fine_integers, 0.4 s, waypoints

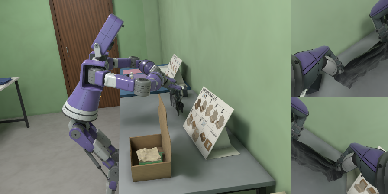R 588 -58 147, 14 0 -99, 99 1 14, 0, tips 14 38 125, 22 49 125, 4 49 125, -12 47 122. L 585 117 146, 14 0 -99, -99 -1 -14, 0, tips 16 -39 124, 22 -52 126, 4 -48 124, -13 -47 121. Base. Camera 279 -1770 779, 4 94 -33, 99 -8 -9
58772,-5759,14733,21358,21585,1530,0,1404,3849,12518,2156,4886,12521,421,4903,12516,-1245,4672,12187,58496,11654,14573,-21628,21384,-1484,0,1635,-3920,12419,2175,-5163,12607,428,-4813,12414,-1266,-4693,12128,0,0,0

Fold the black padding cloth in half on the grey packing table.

57712,-5882,11168,21391,21624,1470,0,1862,7265,10862,1849,2912,11529,488,4002,12037,-1245,4664,12187,57488,11787,11098,-21628,21375,-1458,0,1901,-6998,10894,1859,-2941,11571,492,-4211,12071,-1266,-4687,12129,3,-3,0
